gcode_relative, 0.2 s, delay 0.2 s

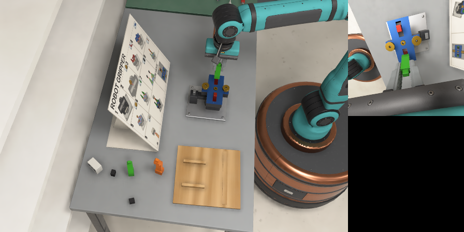R 563 -102 1010, 0 0 -100, 90 -43 0, 17. Camera 1012 660 2082, -18 -49 -85, -95 32 2

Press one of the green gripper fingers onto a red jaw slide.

G91 G1 X0.1 Y0.0 Z-4.4 A0.0 B0.0 C0.0 S0.0
